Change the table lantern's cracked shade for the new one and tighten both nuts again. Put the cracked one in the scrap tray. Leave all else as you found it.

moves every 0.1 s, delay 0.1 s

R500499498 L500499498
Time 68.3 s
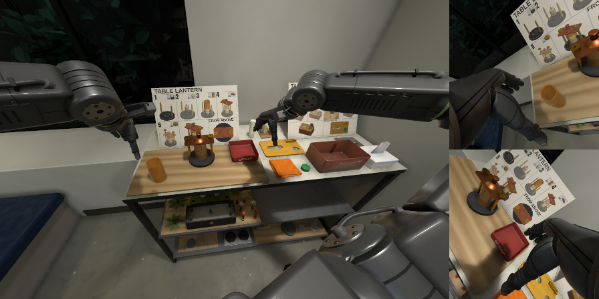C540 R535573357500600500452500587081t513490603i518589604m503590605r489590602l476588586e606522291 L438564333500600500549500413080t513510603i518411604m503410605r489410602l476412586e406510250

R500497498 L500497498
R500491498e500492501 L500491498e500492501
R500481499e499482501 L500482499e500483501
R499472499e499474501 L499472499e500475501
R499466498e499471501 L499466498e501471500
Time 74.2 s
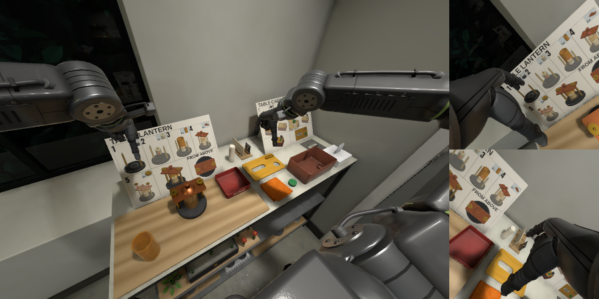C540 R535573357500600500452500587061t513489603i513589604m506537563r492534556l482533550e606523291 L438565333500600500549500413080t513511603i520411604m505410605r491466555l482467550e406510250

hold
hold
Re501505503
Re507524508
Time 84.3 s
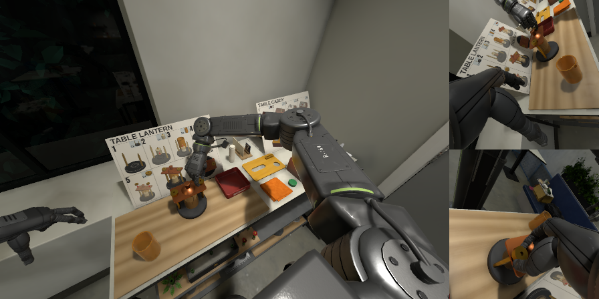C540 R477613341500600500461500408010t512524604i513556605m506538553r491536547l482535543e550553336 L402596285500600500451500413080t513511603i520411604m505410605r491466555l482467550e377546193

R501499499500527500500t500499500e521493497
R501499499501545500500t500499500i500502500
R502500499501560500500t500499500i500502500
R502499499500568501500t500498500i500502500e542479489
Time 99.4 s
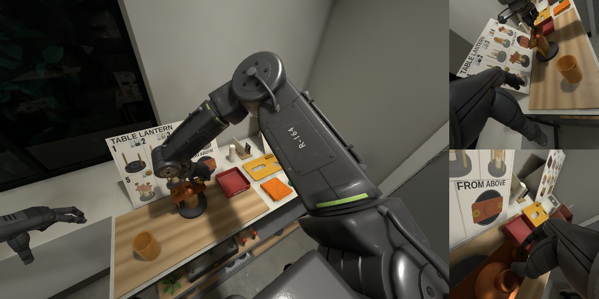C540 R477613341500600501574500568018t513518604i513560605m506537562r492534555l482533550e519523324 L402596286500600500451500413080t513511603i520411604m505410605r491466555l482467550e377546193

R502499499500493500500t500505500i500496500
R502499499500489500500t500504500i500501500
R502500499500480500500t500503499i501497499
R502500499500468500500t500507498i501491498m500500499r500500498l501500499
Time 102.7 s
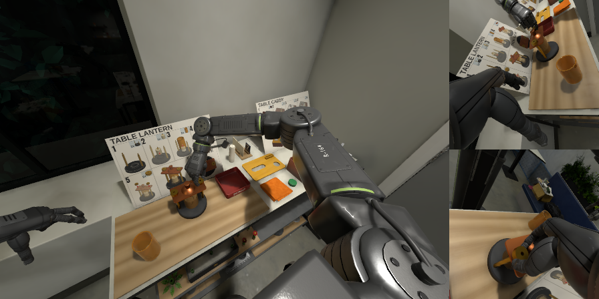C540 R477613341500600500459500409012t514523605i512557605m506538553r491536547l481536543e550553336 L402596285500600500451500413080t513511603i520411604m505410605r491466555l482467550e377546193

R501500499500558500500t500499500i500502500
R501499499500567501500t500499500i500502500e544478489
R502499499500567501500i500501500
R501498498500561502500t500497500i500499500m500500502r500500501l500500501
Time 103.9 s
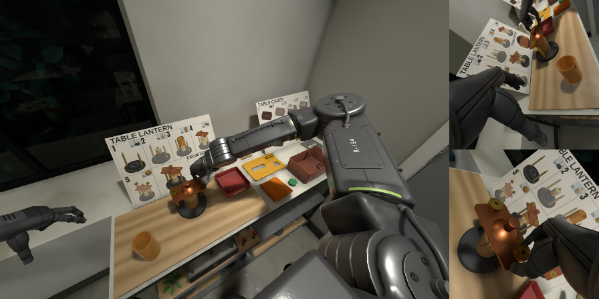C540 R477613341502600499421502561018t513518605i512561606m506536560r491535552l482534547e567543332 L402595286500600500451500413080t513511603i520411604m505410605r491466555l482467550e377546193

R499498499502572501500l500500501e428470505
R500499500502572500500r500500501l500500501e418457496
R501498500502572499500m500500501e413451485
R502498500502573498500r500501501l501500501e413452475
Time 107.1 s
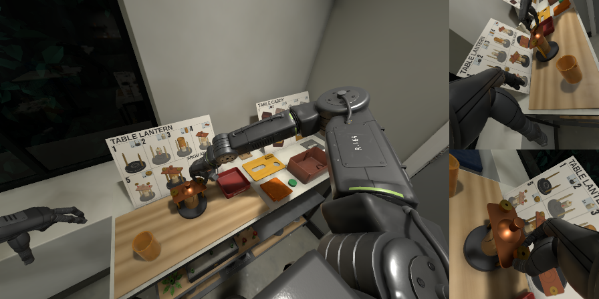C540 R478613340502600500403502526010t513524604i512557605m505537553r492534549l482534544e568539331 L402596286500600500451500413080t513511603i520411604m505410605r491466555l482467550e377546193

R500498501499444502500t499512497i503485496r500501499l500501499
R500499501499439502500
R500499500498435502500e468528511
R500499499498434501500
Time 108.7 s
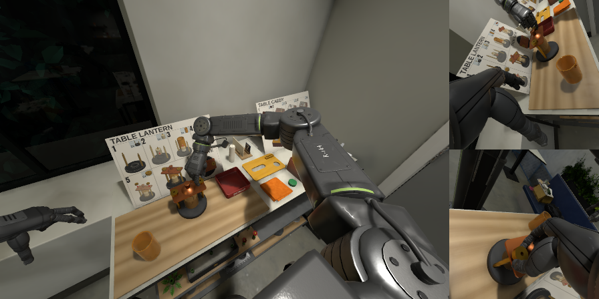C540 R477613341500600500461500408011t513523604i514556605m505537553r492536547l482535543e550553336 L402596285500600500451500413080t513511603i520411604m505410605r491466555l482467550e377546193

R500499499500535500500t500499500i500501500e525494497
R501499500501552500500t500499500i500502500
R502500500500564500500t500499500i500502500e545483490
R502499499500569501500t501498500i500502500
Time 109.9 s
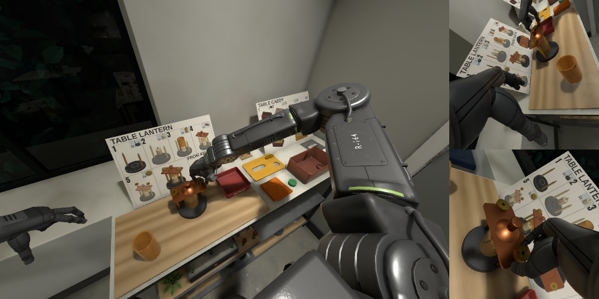C540 R478613341501600499411502545017t513519605i513560606m505537557r492535550l482534545e567537330 L402596286500600500451500413080t513511603i520411604m505410605r491466555l482467550e377546193

R499498501502569501500m500500504r500500503l500500502
R499498500502572501500m500500502r500500502l500500501e442493508
R500499498501572500500m500500501l501499502e427475501
R500499498501572499500m500500501l500500501e416459491
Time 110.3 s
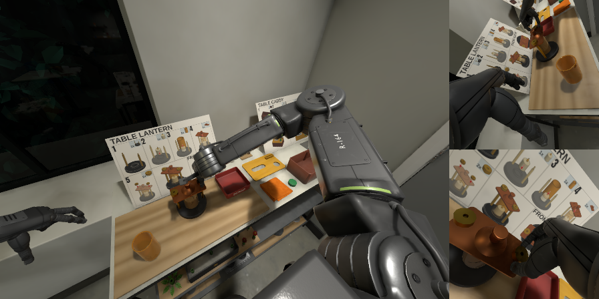C540 R477613341500600498466501594017t513519605i513561606m505537561r492534554l482533548e557539333 L402596286500600500451500413080t513511603i520411604m505410605r491466555l482467550e377546193

R501498499501573499500r500500501l500500501e413455480
R502498500502572498500l500500501e416458472
R502497500502563498500e432470472
R501497500501551499500e450482477
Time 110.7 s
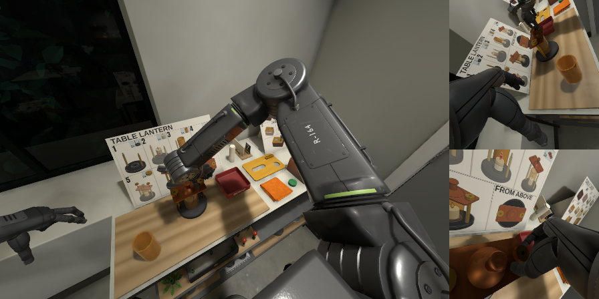C540 R477614341499600499543501590017t513519605i513561606m505537562r492534555l482533550e531526329 L402596286500600500451500413080t513511603i520411604m505410605r491466555l482467550e377546193

R501498499501533499500
R501499499500518499500
hold
hold
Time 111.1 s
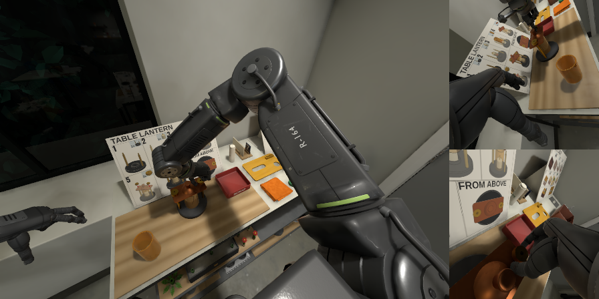C540 R477613341500600500573500568017t513519605i513561606m505537562r492534555l482533550e519521323 L402596286500600500451500413080t513511603i520411604m505410605r491466555l482467550e377546193

hold
hold
R501499499500498501500t500505500i500494500
R502499500500496501500
R502499500500493500500t500505500i500496500
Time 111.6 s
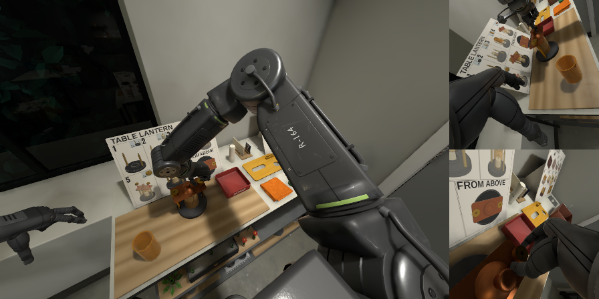C540 R477613341500600500574500568016t513519605i513560606m505537562r492534555l482533550e518522323 L402596286500600500451500413080t513511603i520411604m505410605r491466555l482467550e377546193

R501500500500489500500t499504500i500499499
R501500499500479500500t500503499i501493498
R501500499500468500500t500508498i501488497m500500498r500500498l500500498e513490500
R502499500500454500500t500513496i502483496m500500497l501500498
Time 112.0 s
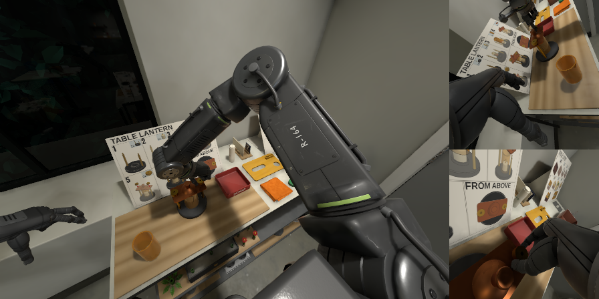C540 R477613341500600500565500576012t513523605i513558606m505537562r492534555l482533550e520521323 L402596286500600500451500413080t513511603i520411604m505410605r491466555l482467550e377546193

R502499499500443500500r500500498e540496509
R501499498500437500500t501513496m500500497r500500498l501500498e562515521
R501500498500434501500r500500498e580535527
R501500499500433501500m500500497r500500498l500500498e590549525
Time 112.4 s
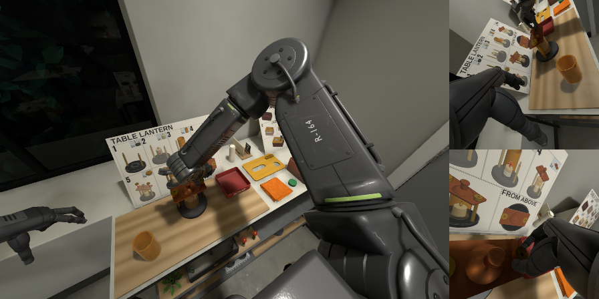C540 R477613341501600500513500599011t513523604i512556606m506537559r492534553l483533548e531519326 L402596286500600500451500413080t513511603i520411604m505410605r491466555l482467550e378546193

R502499499500433501500e590556516
R502499500500433501500m500500497r499500498l500500498e579551505
R502499500501434501500e564542498
R502499500500436501500m500500498r500500498l500501498e543528495
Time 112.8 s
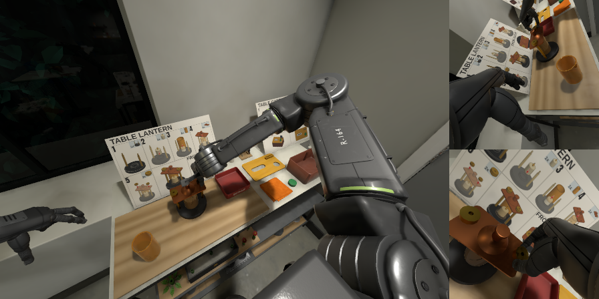C540 R477613340501600499442502581010t512524604i512557606m506537556r492534551l482533546e557535332 L402596285500600500451500413080t513511603i520411604m505410605r491466555l482467550e377546193

R502500500500440502500
R502500500500443502500e511510498
R501499501500446502500m500501499r500501499l500501499
R501499501499446502500
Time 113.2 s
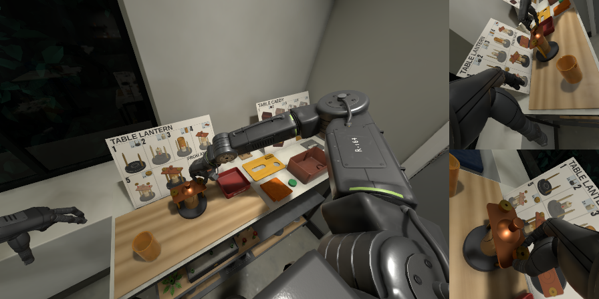C540 R478613341502600500403502525010t513524604i512557606m506537554r492534549l482534544e569541330 L402596285500600500451500413080t513511603i520411604m505410605r491466555l482467550e377546193

R500499501499442502500
R500499500498437502500
R500499499498434501500t499512497r499501499e464525511
R501499499498435501500
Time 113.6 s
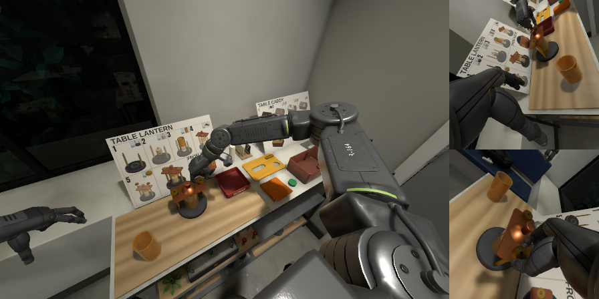C540 R477613342502600502407502462011t515524604i512557606m506538553r492535548l482535543e566549333 L402596286500600500451500413080t513511603i520411604m505410605r491466555l482467550e377546194

R500499499498443501500e456511508
R500499499498454501500e459504506
R501499499498471500500
hold
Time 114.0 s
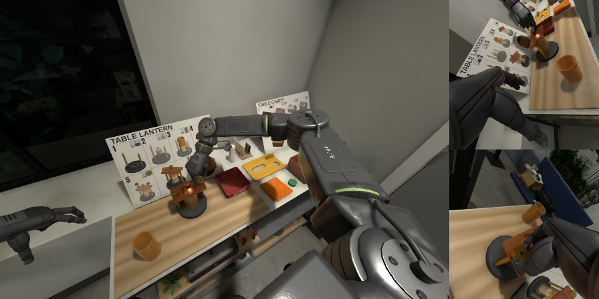C540 R477613341499600501450501413011t514523604i512557606m506538553r491536547l482535543e554554335 L402596286500600500451500413080t513511603i520411604m505410605r491466555l482467550e377546193

R501499499
hold
hold
R501499499500507500500t499509497i502489497
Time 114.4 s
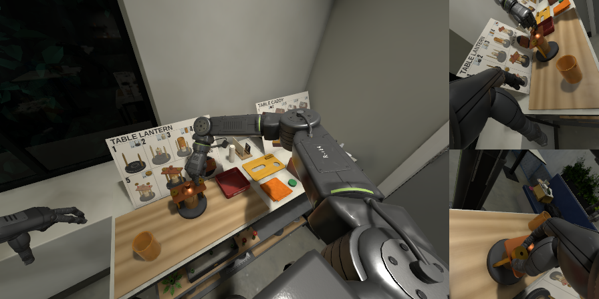C540 R477613341500600500461500408011t514523604i512556606m506538553r491536547l482535543e550554336 L402596285500600500451500413080t513511603i520411604m505410605r491466555l482467550e377546193

R501499499500516500500t500503499i501497499
R501499499501535500500t500499500i500501500e528493496
R501499500501552500500i500502500
R502499499500564500500t501499500i500502500e545483490
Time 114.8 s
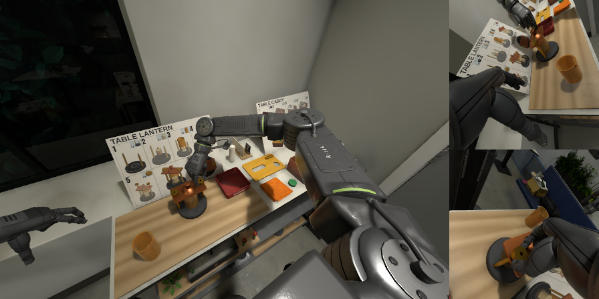C540 R477613341500600500448500415013t513522604i513557606m506538553r491536547l482535543e554553335 L402596285500600500451500413080t513511603i520411604m505410605r491466555l482467550e377546193

R502499499500569501500t501498500i500502500
R501499499500565502500t500496500i499504500e527468489
R500499498500559502500t500497500
R500498497499554502500i500502500m500500501r500499501l500500501e509474493
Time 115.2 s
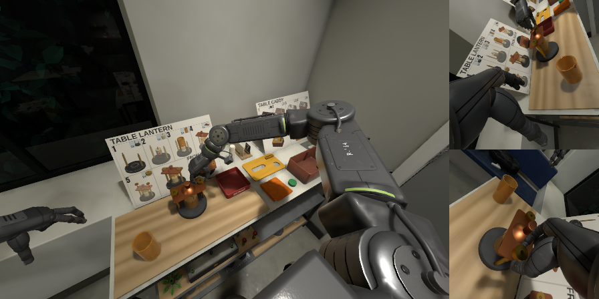C540 R477613342502600501404503472017t514520604i512561606m506538553r491536547l482535543e566546332 L402596286500600500451500413080t513511603i520411604m505410605r491466555l482467550e377546193

R500498496499553502500t499499500i501500500m500499505r500499504l501498502e508499497
R500498497500554502500i501499500m500500505r500499503l500499504e507518501
R500498500501559502500t499500500m500500505r500499506l500499503
R499498501502565502500i500499499m500500505
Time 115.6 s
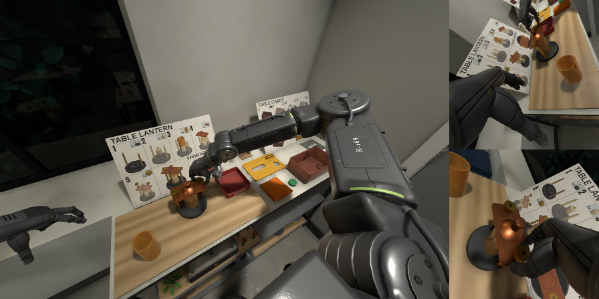C540 R478613341502600499405503531019t513518604i513562606m506537557r491534550l482533545e569542331 L402596286500600500451500413080t513511603i520411604m505410605r491466555l482467550e377546193

R499498501502569502500l500500501e462506511
R498498500502572501500l501500501e444489511
R499498499502572500500r500500501l501500501e428469506
R500499499502573499500l500500501e414450496
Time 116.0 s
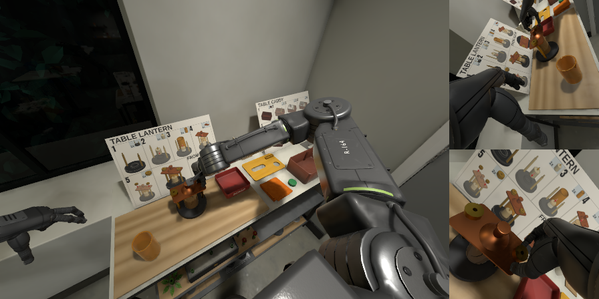C540 R477613341500600498451502587019t513518604i513561605m506537562r491534555l482533547e560545334 L402596286500600500451500413080t513511603i520411604m505410605r491466555l482467550e377546193

R501498500502573499500l500500501e409442484
R502497501502573498500l500500501e412446474
R502496501502566498500l501500501e426460472
R502496500501556498500e443475475
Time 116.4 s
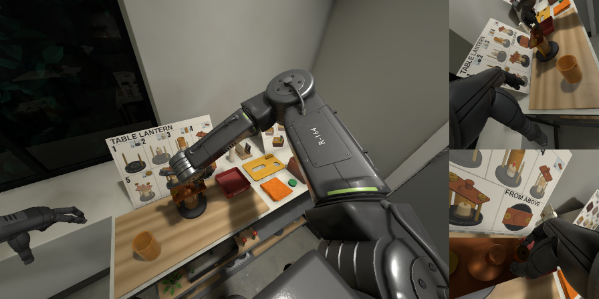C540 R477614341499600499529502596019t513518604i513561605m506537562r491534555l482533549e534529331 L402596286500600500451500413080t513511603i520411604m505410605r491466555l482467550e377546193

R501497499501539499500l500500501e463487483
R501498499500522499500l500500501
hold
hold
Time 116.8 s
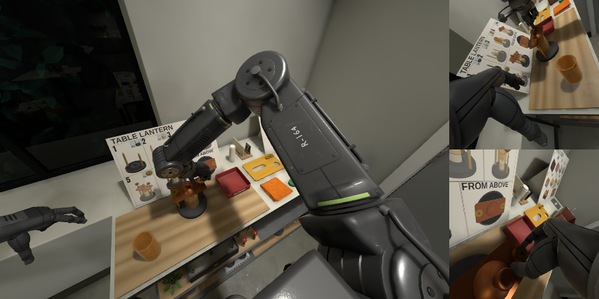C540 R477613341500600500572500569019t513518604i513561605m506537562r491534555l482533550e520523325 L402596286500600500451500413080t513511603i520411604m505410605r491466555l482467550e378546193

hold
Ri500501500
R502500499500498500500t500505500i500496500
R502501500500496500500i500496500
R502500500500493500500
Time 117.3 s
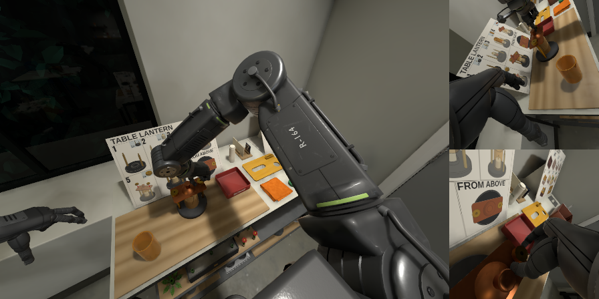C540 R477613341500600500573500568017t513519604i513561605m506537562r491534555l482533550e519523324 L402596286500600500451500413080t513511603i520411604m505410605r491466555l482467550e377546193

R502500500500490500500t500504500i500501500
R502499500500480500500
R502500500500468500500t500503499i501497500e514490499
R502499500500454501500t500507498i501491499m500500499r500500498l500500498
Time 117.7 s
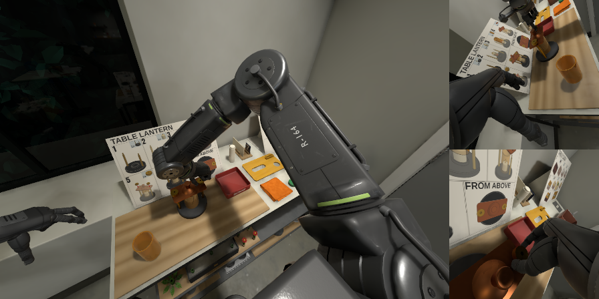C540 R477613341500600500565500576013t513523605i513560605m506537562r491534555l482533550e520522324 L402596286500600500451500413080t513511603i520411604m505410605r491466555l482467550e377546193

R502500499500443501500t500512496i501487497m500500497l501500498e537492506
R502499499500436500500r500500497e558510517
R502500498500433500500t500514496i502488497m500500497l501501498e576531524
R502499499500433501500m500500497r500500498e588547523
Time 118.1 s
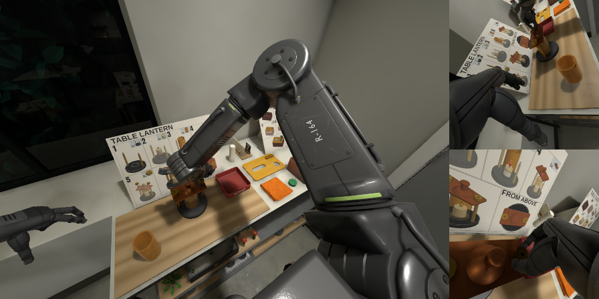C540 R477613341500600500514500599010t514524604i513557605m506537559r491534553l482533548e531519326 L402596286500600500451500413080t513511603i520411604m505410605r491466555l482467550e378546194

R502499499500433501500r500500498l500500498e590555516
R503499500501433501500t500512497m500500497r500500498l500500498e580553506
R503499500501433501500e565543498
R503499501501437502500i501487496m500500498r500500498l500500498
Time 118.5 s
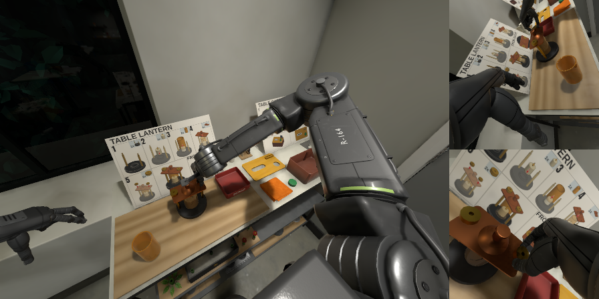C540 R477613340501600499442502582010t513525604i513557605m506537556r492534551l482534546e557535332 L402596285500600500451500413080t513511603i520411604m505410605r491466555l482467550e377546193

R502500501500441502500m500500498r500501498
R501499502500445502500e509504498
R501499502500447502500
R500499502500448502500m500501499r500501499l500501499
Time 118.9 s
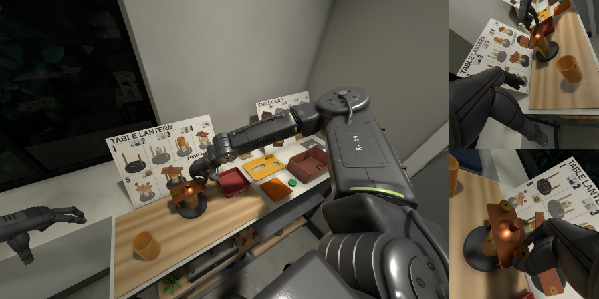C540 R478613341502600500403502526010t514525604i512558605m506537553r492534549l482534544e568539331 L402596286500600500451500413080t513511603i520411604m505410605r491466555l482467550e377546193

R500499501499444502500
R500499501499439502500
R500499500498435502500e467527511
R500499500498434502500t497512497r500501499l500501500
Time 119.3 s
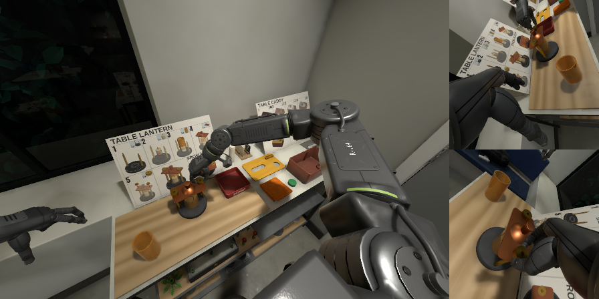C540 R477613341502600502406502466010t515525604i512557605m506538553r492535548l482534543e566548333 L402596286500600500451500413080t513511603i520411604m505410605r491466555l482467550e377546194

R500499499498440501500
R500499499498451501500e458505506
R500499499499468500500
R500499499499483500500
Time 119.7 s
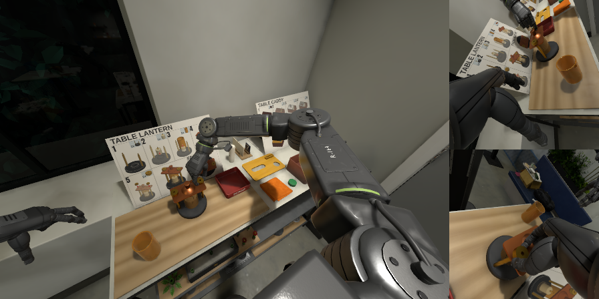C540 R478613341500600501448500414011t515524605i512557605m506538553r492536547l481535543e554553335 L402596286500600500451500413080t513511603i520411604m505410605r491466555l482467550e377546193

hold
R500499499
Rt497512496
R500499499500500500500
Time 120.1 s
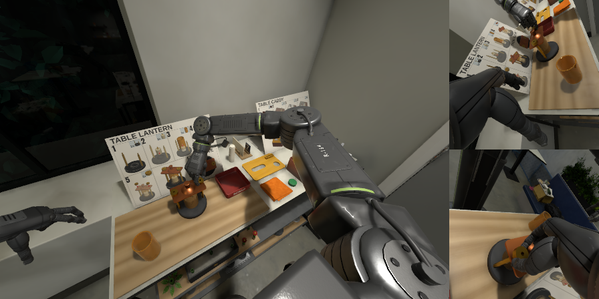C540 R477613341500600500462500408011t514524605i512557605m506538553r492536547l481535543e550552336 L402595286500600500451500413080t513511603i520411604m505410605r491466555l482467550e377546193

R500499499500503500500t498507498i501493499
R499499499500510500500t500501500i500499500
R499499499500523500500t500499500i500501500
R500499499500542500500t500499500i500502500e533493495
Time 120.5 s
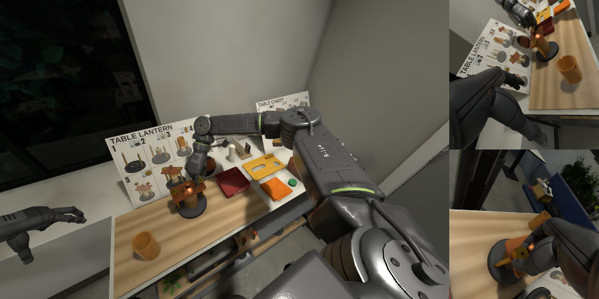C540 R477612341500600500459500409012t514523605i512557605m506538553r492536547l481535543e551552336 L402595286500600500451500413080t513511603i520411604m505410605r491466555l482467550e377546193

R501500499500558500500t500499500i500503500
R502499499500567501500t500498500i500503500e544479489
R502499499500567501500
R501498498500561502500i500500499
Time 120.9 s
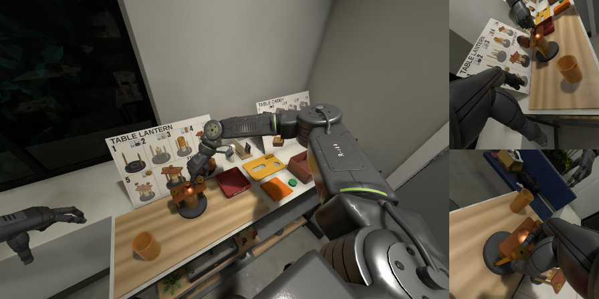C540 R477613341502600501417502444016t514521605i512560605m506538553r492536547l481535543e562549333 L402596285500600500451500413080t513511603i520411604m505410605r491466555l482467550e377546193

R500498498500555502500t499497500i500499500m500499504r500500501l501498502
R500498497500550502500m500498506r500498505l500499502e504476494
R500498496499550502500i500500501m500498506r500499504l500499503e506500498
R500498497500552502500m499500505e505518502
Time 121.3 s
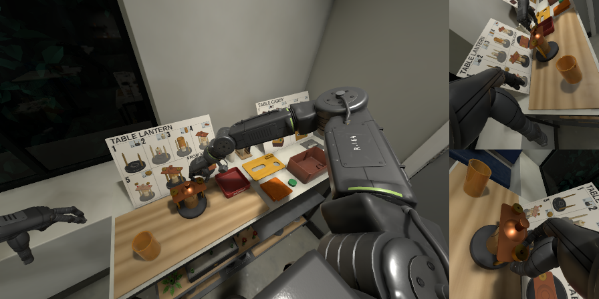C540 R478613341502600501400502506018t513518605i512560605m506537556r492535549l482534544e567538331 L402596286500600500451500413080t513511603i520411604m505410605r491466555l482467550e377546193

R500498500501558502500r500500502
R500498502502564502500m500500502l500500501
R499498502502569502500m500500501r500500502l500500501e461505511
R498498500501572501500r500500502l500500501e442487510
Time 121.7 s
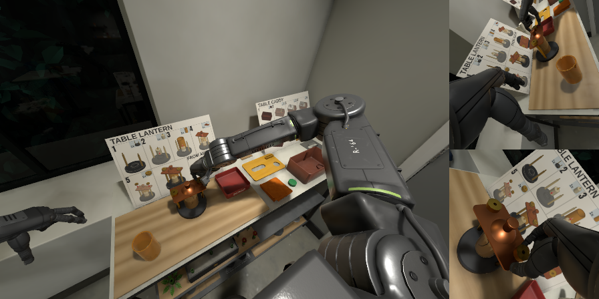C540 R478613341501600499422502563019t513517605i512561606m505536561r492534552l481534546e567544332 L402596286500600500451500413080t513511603i520411604m505410605r491466555l482467550e377546193

R499498499501573500500l500500501e425467504
R500499499501573499500m500500501l500500501e416455495
R502498500502573498500r500499501l501499502e411448483
R502498501502572498500l501499502e414453475
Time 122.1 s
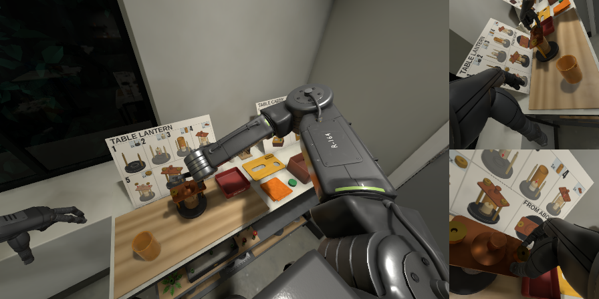C540 R477613341499600498491502600018t513517605i512561606m505536561r492534554l481534548e547537334 L402596286500600500451500413080t513511603i520411604m505410605r491466555l482467550e377546193

R502496501502565498500e428464473
R501496500502554498500e445477476
R501497499501537499500e465488483
R501498499500521499500
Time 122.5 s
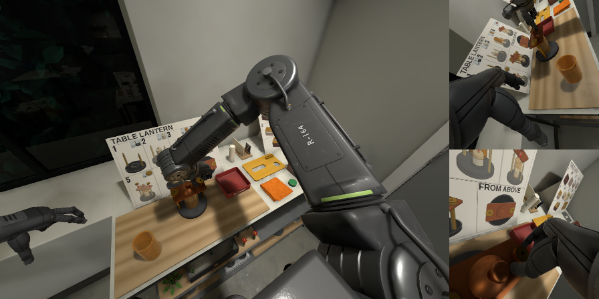C540 R477613341499600500560501580018t513517605i512561606m505536562r492534555l482533550e524524327 L402596286500600500451500413080t513511603i520411604m505410605r491466555l482467550e378546193

hold
hold
hold
hold
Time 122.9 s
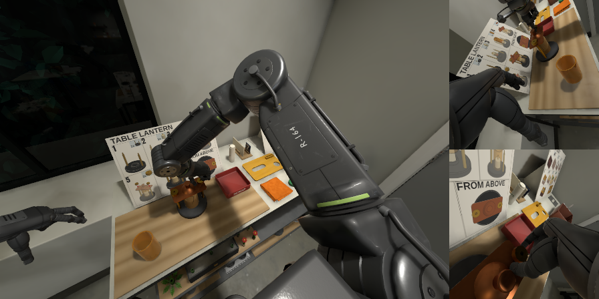C540 R477612341500600500574500567018t513517605i512561606m505536562r492534555l482533550e519522324 L402596286500600500451500413080t513511603i520411604m505410605r491466555l482467550e377546193

R502500500500498500500t499505500i500495500
R502500500500496500500t499506500i500494500
R502500500500493500500t499506500i500494500
R502500499500489500500t500506500i500499500
R502500499500479500500t501505498i501493498
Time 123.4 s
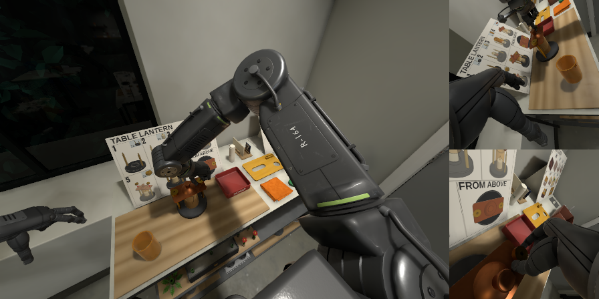C540 R477612341500600500571500570013t512522605i512558606m505536562r492534555l482533550e520522324 L402596286500600500451500413080t513511603i520411604m505410605r491466555l482467550e377546193

R502500500500468500500t501510497i502487497m500501498r500501498l500500499
R502499500500454501500t501515495i503482494m500500497r500500497l500500498e523487501
R502499500500443501500t500516495l501500498e536492506
R501498499500436500500t500517495m500500497r500500498l501500498e557509516
